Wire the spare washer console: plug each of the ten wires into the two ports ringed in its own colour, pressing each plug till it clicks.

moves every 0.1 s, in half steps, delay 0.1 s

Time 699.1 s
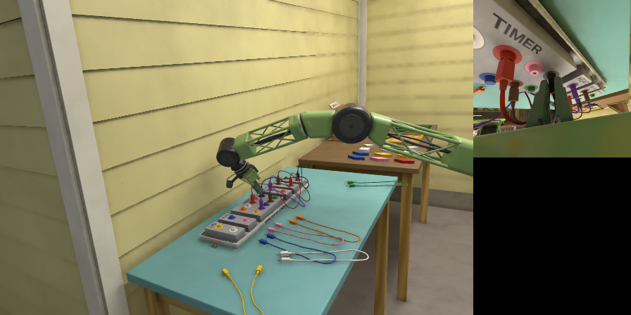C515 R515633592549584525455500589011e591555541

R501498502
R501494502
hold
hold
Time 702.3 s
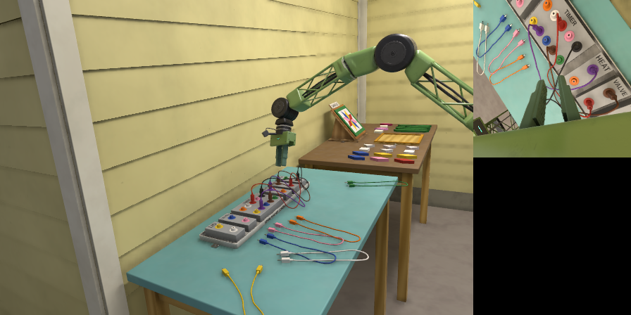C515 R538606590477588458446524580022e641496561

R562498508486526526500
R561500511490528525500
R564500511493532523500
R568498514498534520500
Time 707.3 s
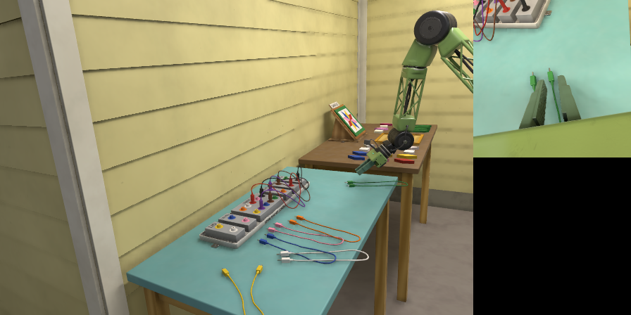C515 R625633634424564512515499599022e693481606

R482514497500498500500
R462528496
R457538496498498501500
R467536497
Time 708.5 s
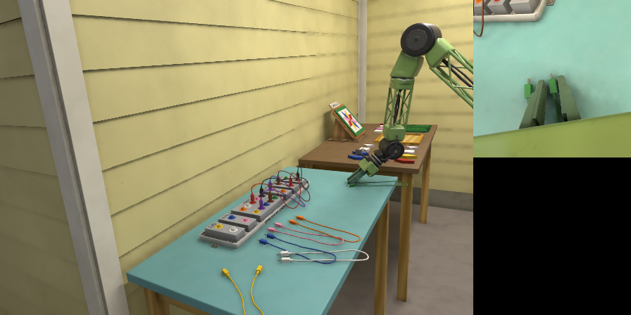C515 R616644633424564509512501599014e682490610

hold
hold
hold
hold
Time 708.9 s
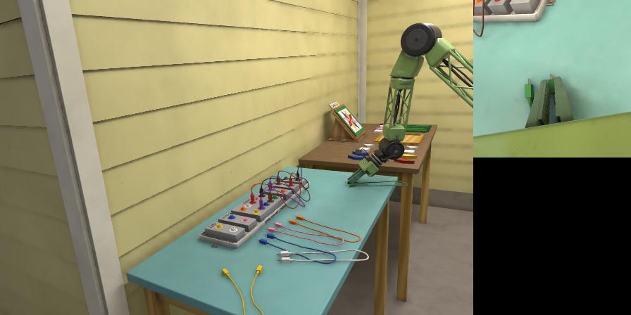C515 R616644633424564509512501599011e682490610

hold
R494470502502500503500
R487440501504496510500
R485420498496486517500
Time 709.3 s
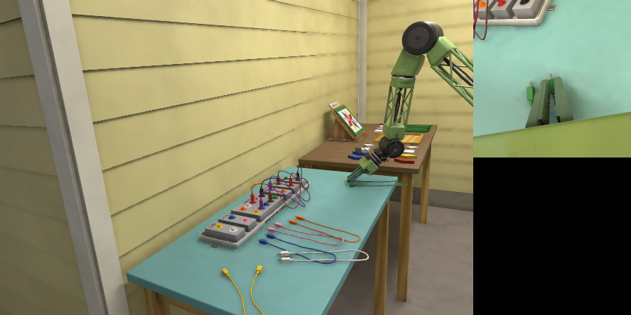C515 R614637633422562509511499599011e685486607

R483422499488478519500
R485420498483470518500
R483422496484466515500
R479428497486462511500
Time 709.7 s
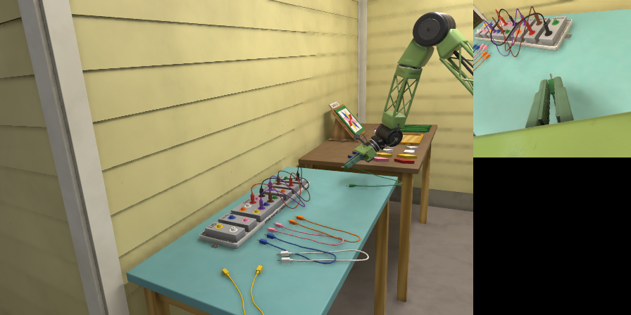C515 R610620633415551487491510599011e695481608

R473432496487458506500
R463444498493456500500
R454456498497456495500
R445474499501458490500
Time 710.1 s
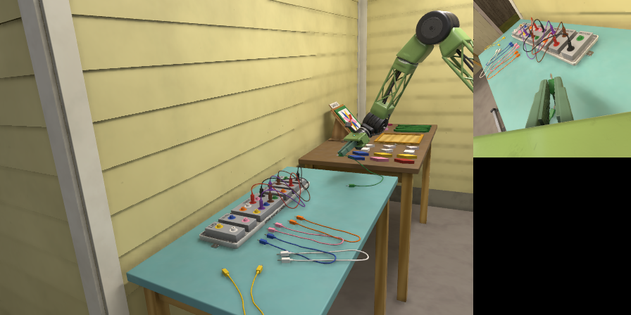C515 R603607632424549457460516590011e696482610

R444488502503460486500
R446494501507462481500
R448500500510464479500
R446500501514466477500
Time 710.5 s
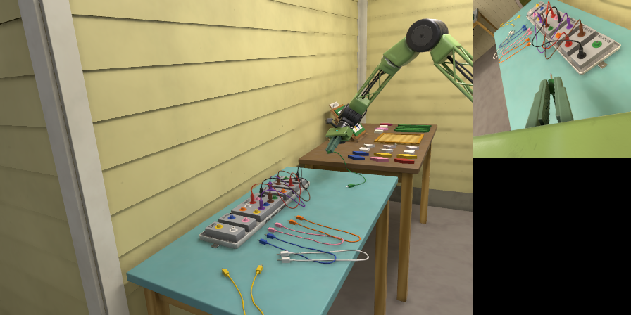C515 R591606632447561441437519576011e685489611

R446502504519468474500
R447502505525472472500
R447502505528474470500
R445502507532476468500
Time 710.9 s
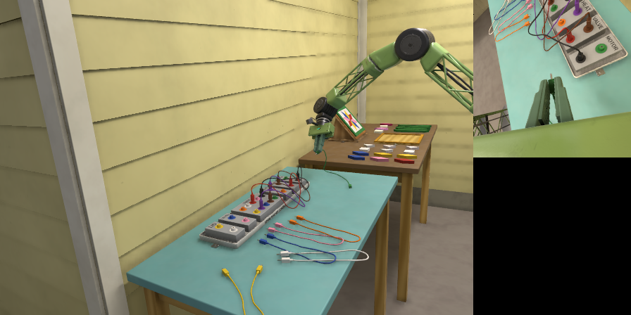C515 R579606634476579444426522563011e672496607

R442504509538480466500
R439502508542486466500
R437502509547488466500
R436502512552492467500
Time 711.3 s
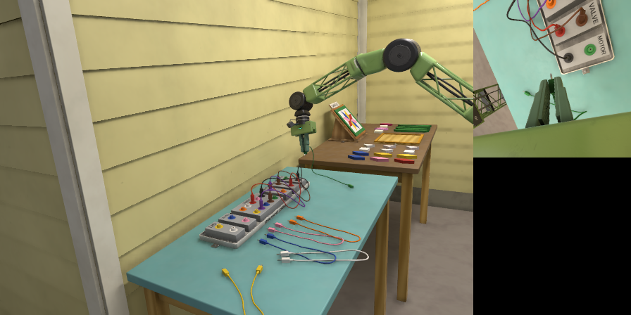C515 R566606636505595469424523561011e656506599

R436502515558498468500
R438508514562502470500
R440518514561504473500
R452534514561506473500
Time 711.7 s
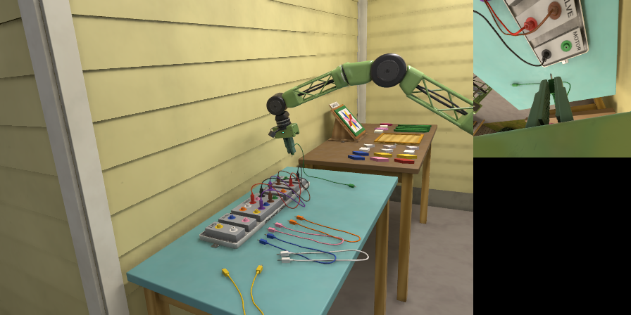C515 R552607640527596511429512570011e638520587

R465550513559506474500
R481566507546504476500
R493574504529502482500
R500570504513500487500
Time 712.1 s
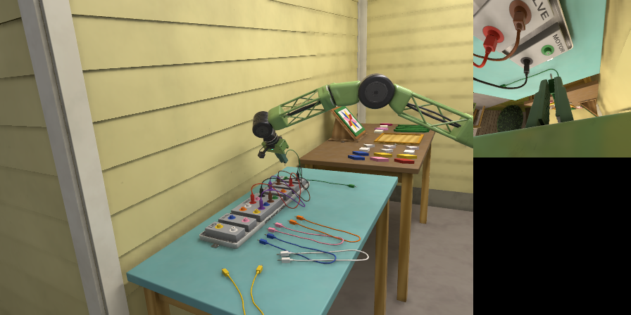C515 R547620642543581540433499574011e625537580

R503556498
R503530498500500496500
R502510499499500498500
hold
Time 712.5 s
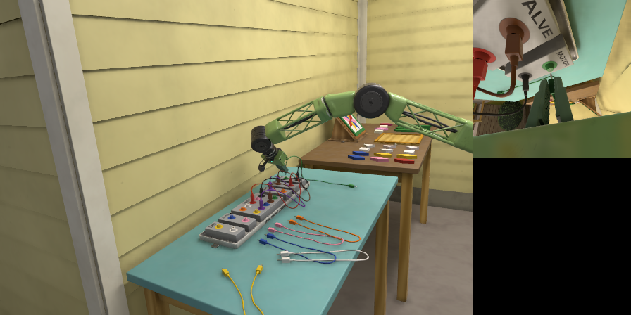C515 R547628642546578542433500574011e622542580

hold
hold
R498504501
R499510503
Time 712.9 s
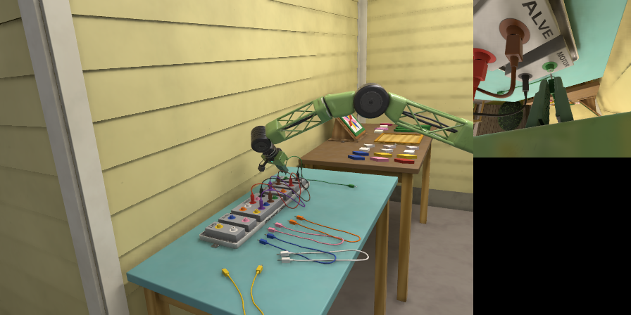C515 R547628642546578542433500574011e622542580

R501514502
R500514500
R500516500
R498522501
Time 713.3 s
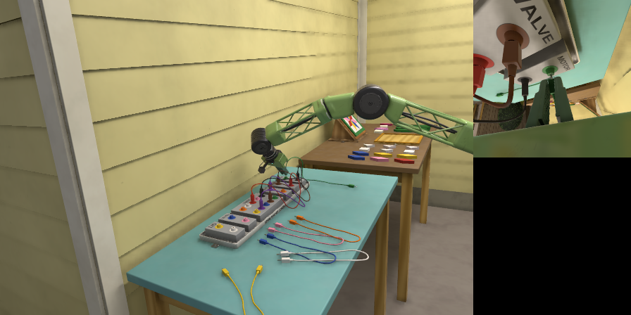C515 R548631642546578542433501574011e621543580

R498522501
R498524501
R498528501
R498528501
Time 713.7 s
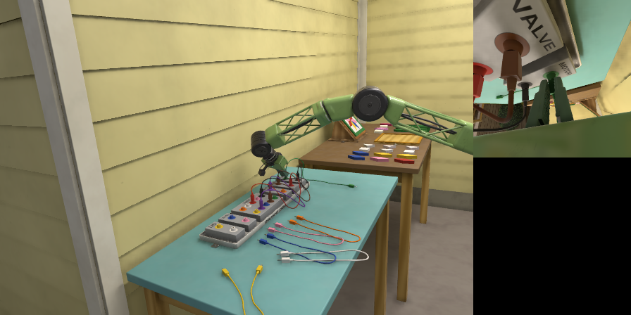C515 R548633642547577542433500574011e621545580

R498530501
hold
hold
R498514501
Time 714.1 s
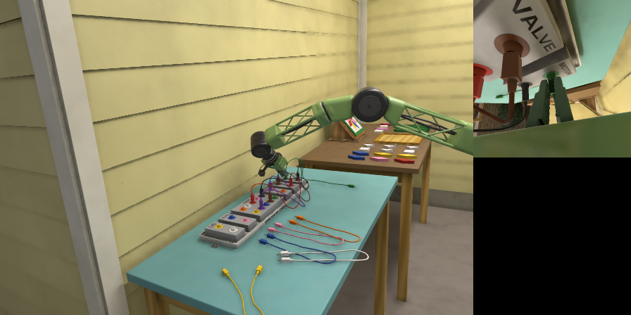C515 R548633642547577543433500574011e620546580

R498500501
R498496501
hold
hold
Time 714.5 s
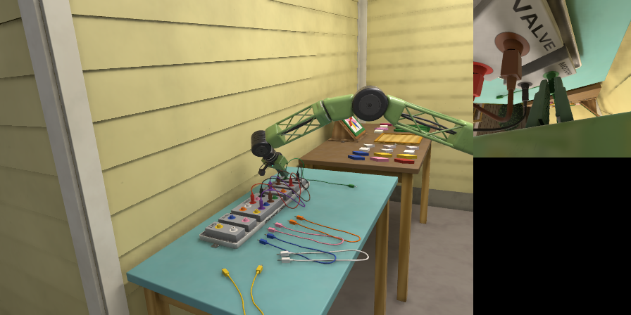C515 R548633642547578541433501574011e621544580

R500500500500500500500
hold
hold
hold
R500500500500500500511
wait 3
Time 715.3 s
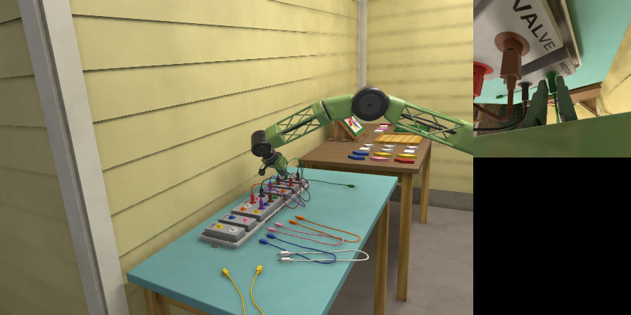C515 R548633642547578541433501574022e621544580

R495490496501500502500
R485464488502498506500
R479436482500494507500
R481410481492488505500
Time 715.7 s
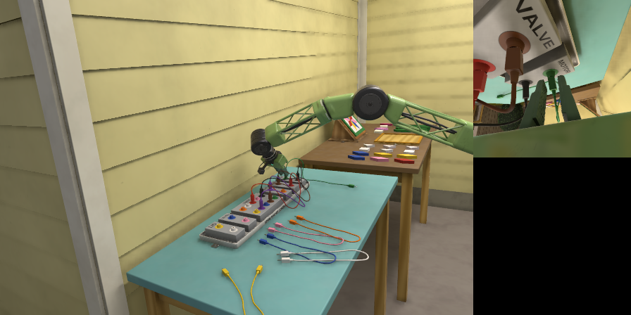C515 R545628640544579542432499573022e622540578

R495408484481480500500
R526420486469470489500
R557446485459464481500
R579476483453464475500
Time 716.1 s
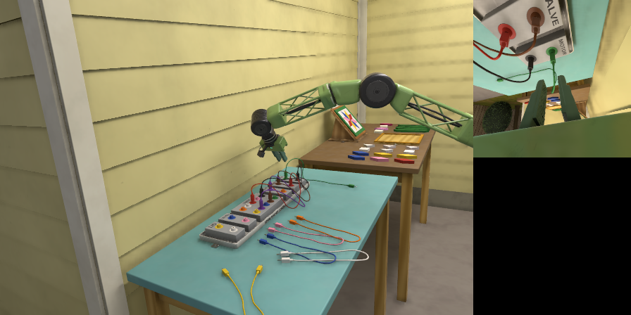C515 R548609636540584536420513559022e630527578

R590494481451464472500
R591506480450464473500
R593506482447466477500
R594506483447466479500
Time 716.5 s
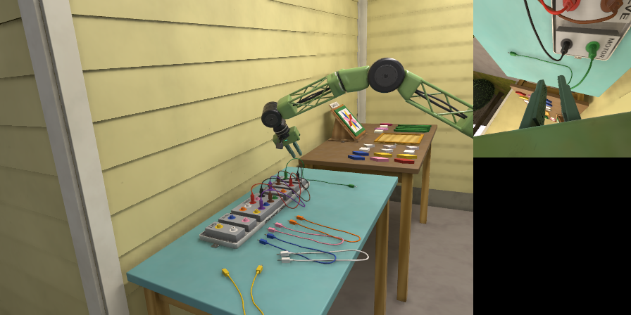C515 R567608632549586516414545524022e639516582

R592506484444468483500
R593504482441468485500
R592506484440470488500
R592506484441472493500
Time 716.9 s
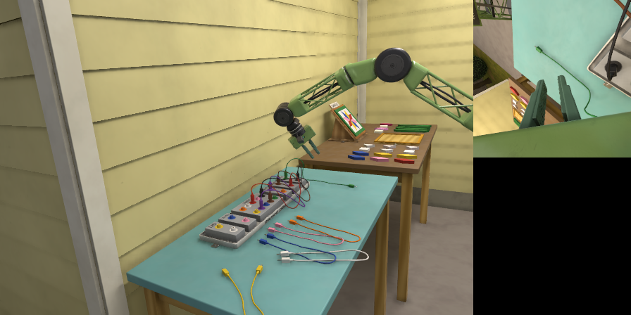C515 R587609628557582494419555480022e647509588

R590508485438474496500
R587516485438476499500
R575534488437478502500
R555552489438478506500
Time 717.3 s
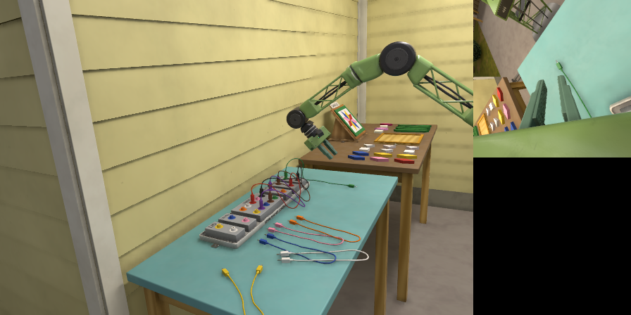C515 R606612625561573470427538443022e654506596

R533570493442482509500
R517574496450486508500
R506564501462490507500
R500556500478494502500
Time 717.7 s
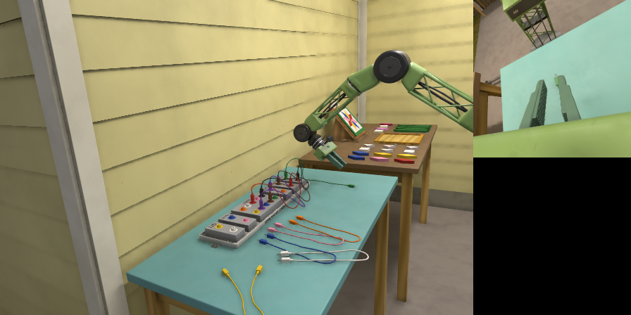C515 R612626623562561451434506425022e650518606

R502542499490498499500
R501520497
hold
R500500500500500500500
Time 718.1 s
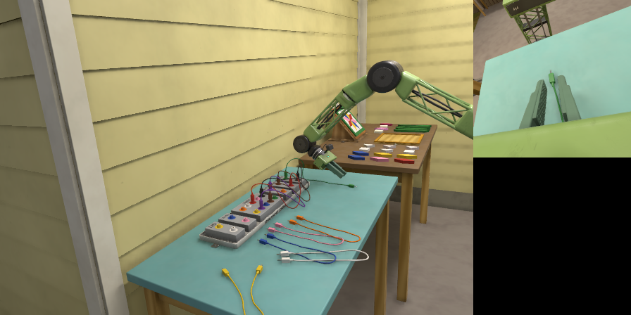C515 R613633623563557447436500423022e648523608

hold
hold
hold
R515512493
R530524483501500502500
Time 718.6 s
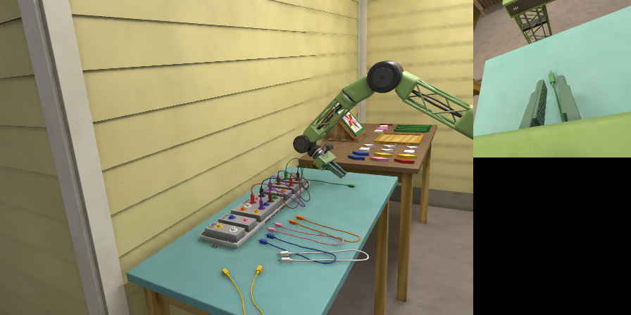C515 R613633623563557447436500423022e648522608

R535532480
R530536481503500501500
R520536487502500499500
R511526491499500498500
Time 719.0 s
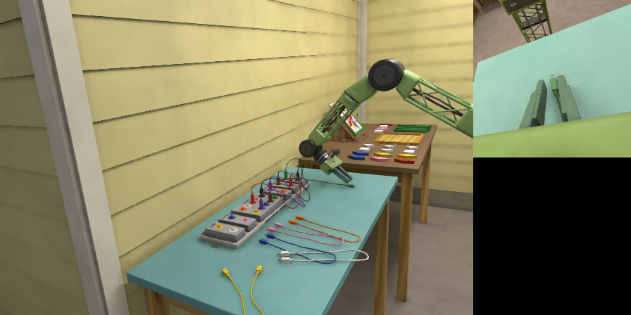C515 R620641619562558448436500423022e648522608

R503516498
hold
R500498500500500500500
R500500500500500500478
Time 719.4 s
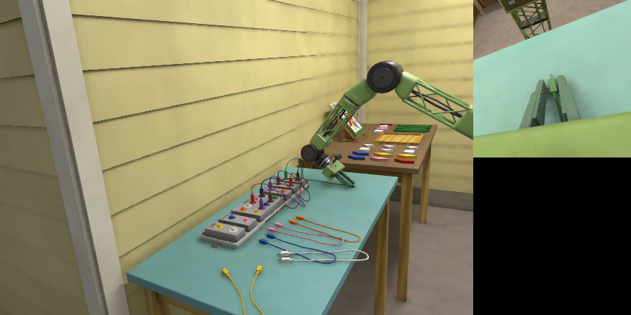C515 R621643618563557447436500423022e647523609

hold
hold
hold
hold
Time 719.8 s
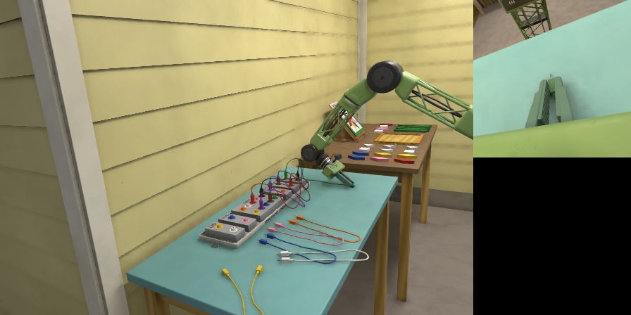C515 R621644618563557447436500423011e647523609

hold
hold
hold
R497472502504500502500
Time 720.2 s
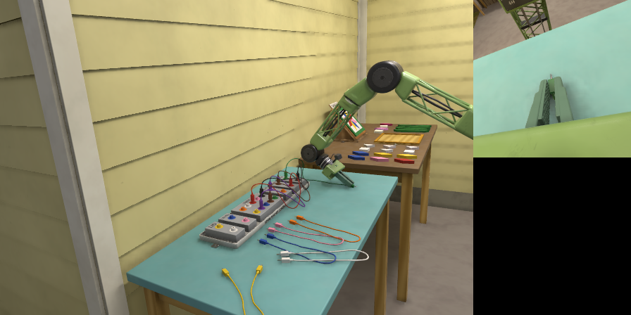C515 R621643618563557447436500423011e647523609

R493446504513504501500
R492436503529512493500
R490446504543522482500
R493452504550528478500
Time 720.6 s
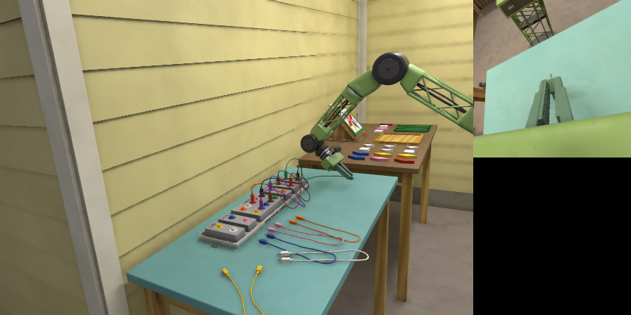C515 R619632619562564454430519432011e652513603

R493454504552528477500
R493458504553530478500
R493458504554532480500
R493458507556534483500
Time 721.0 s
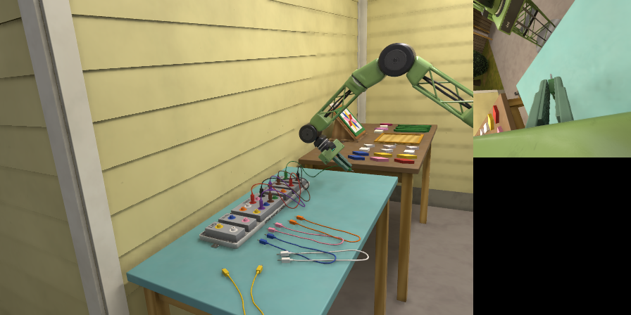C515 R618622620564569466423553464011e655505596

R488460508555534486500
R485460510554534487500
R479464516555536489500
R475470521555536493500
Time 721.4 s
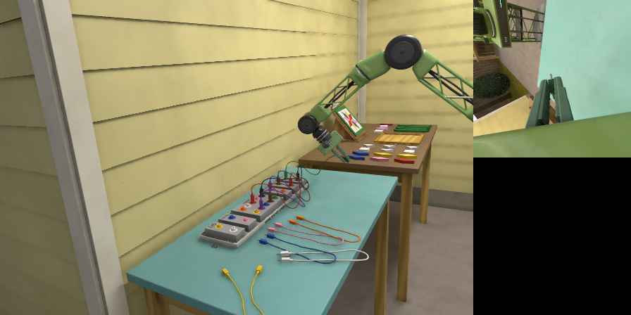C515 R614613623564574479426566510011e657500591

R472474523554538496500
R468478525554540496500
R466482529554540499500
R464488530553540502500
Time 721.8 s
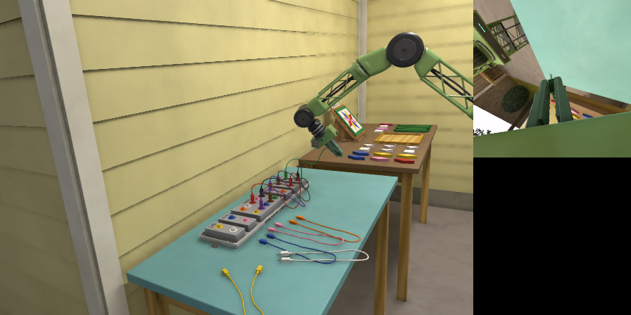C515 R607608628562578492438554557011e656499588

R464490530552540503500
R463490531552540503500
R464490530550540504500
R468492528544536505500
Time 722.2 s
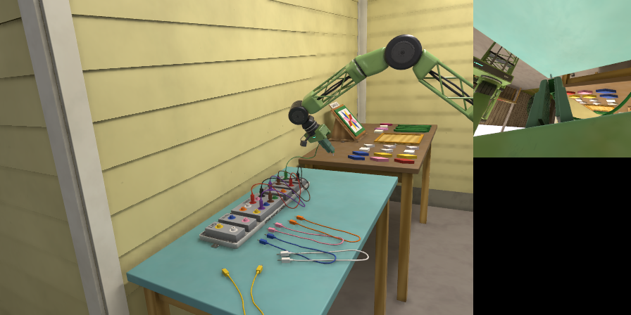C515 R599606635560580504460525588011e653502587

R471492525536532508500
R473492522529524508500
R475492521521516508500
R484496512512510504500
